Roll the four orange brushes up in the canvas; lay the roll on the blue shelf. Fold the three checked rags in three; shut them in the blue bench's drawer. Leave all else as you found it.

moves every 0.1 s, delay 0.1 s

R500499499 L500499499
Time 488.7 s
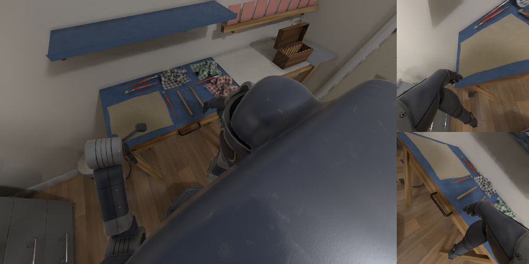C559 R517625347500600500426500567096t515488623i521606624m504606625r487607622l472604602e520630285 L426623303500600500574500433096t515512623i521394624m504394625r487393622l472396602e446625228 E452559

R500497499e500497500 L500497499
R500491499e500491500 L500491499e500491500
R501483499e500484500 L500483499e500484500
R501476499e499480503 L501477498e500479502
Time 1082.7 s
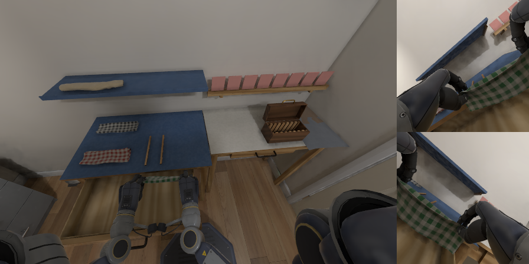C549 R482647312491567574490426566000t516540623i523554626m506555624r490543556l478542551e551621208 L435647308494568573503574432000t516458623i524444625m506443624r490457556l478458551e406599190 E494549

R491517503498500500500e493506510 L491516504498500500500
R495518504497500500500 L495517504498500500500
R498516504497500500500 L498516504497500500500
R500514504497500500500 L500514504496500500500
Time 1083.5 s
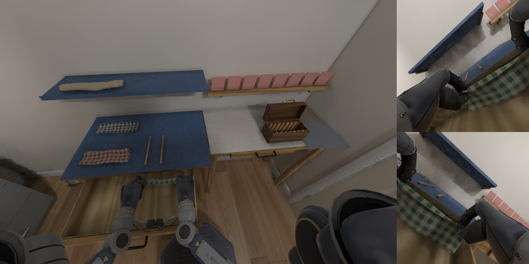C549 R478660315492573568489432572000t516540623i523554626m506555624r490543556l478542551e546624214 L431660311495574568504568427000t516458623i524444625m506444624r490457556l478458551e405604195 E494549

R501503501 L501502501499500500500
L501501500
hold
hold
hold
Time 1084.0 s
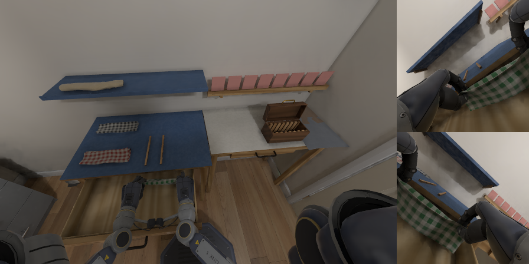C549 R478661316492574567489433573000t516540623i523554626m506555624r490543556l478542551e546624214 L431661311495574567504567426000t516458623i524444625m506444624r490457556l478458551e406604195 E494549

hold
L501499500
R502499499 L502499500e505501498
Le505501498
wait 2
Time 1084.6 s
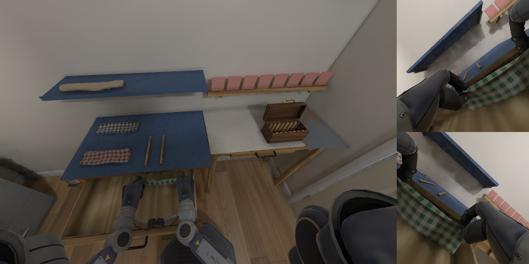C549 R478661316492574567489433573000t516540623i523554626m506555624r490543556l478542551e546624214 L431661311495574567504567426000t516458623i524444625m506444624r490457556l478458551e407605194 E494549

R500502500 L500501500
R500504500 L499503499
R500506499499500500500 L499506499499500500500
R500508498498500500500 L499508498498500500500
R501508496496500500500 L500508496497500500500
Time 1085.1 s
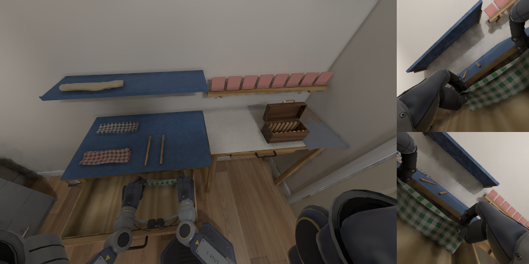C549 R478663315492575566488434574000t516540623i523554626m506555624r490543556l478542551e546625215 L431663311495575566504566425000t516458623i524444625m506444624r490457556l478458551e407605195 E494549

R501508495495500500500e493496492 L501508494495500499500
R502508493494500500500 L501508493493500499500
R502507492493500499500 L501507492493500500500
R502507492492500499500 L501506492493500500500
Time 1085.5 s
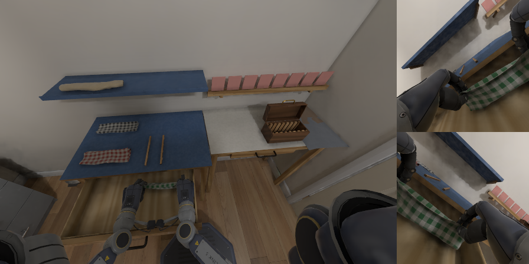C549 R478667313493580559488440579000t516540623i523554626m506555624r490543556l478542551e543622211 L431667308496580559504559420000t516458623i524444625m506444624r490457556l478458551e409605193 E494549

R502507493493500499500 L501506493492500499500
R502506493493500499500 L501507493492500499500
R502506492493500500500 L501507493493500500500
R501507492494500500500 L501507492494500500500
